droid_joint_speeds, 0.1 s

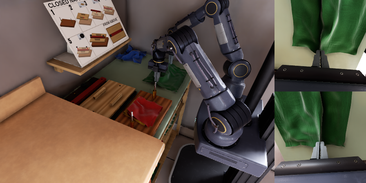R joints -17 34 -46 96 2 49 -112, 464 -361 49, 1 -6 -100, 100 -1 1, 2. L joints -32 58 10 75 -28 64 -36, 469 -106 48, 0 1 -100, -100 0 0, 2. Torso joints 438. Base. Camera 161 797 680, 35 -71 -61, -89 -45 1

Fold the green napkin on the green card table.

[-0.11, -0.06, -0.07, -0.31, 0.00, 0.32, 0.04, 0.98, 0.01, -0.07, 0.03, -0.31, 0.02, 0.30, -0.15, 0.99, -0.005, 0.000, 0.000, 0.00]
